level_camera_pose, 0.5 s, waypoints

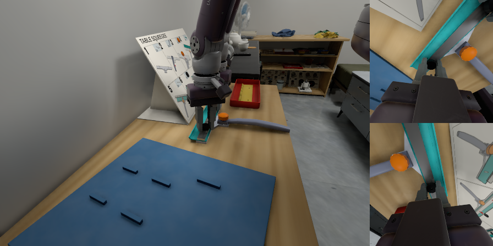R 95 282 635, 0 100 0, -92 0 40, 24. L 49 281 492, 0 100 1, 98 0 20, 24. Base. Camera 314, -2 48 87, 100 4 0
R524570409500600500408500540024 L512570373500600501598500520024 B500500500

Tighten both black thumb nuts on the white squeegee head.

R524570409501600499496501600018 L512570373500600501560501420018
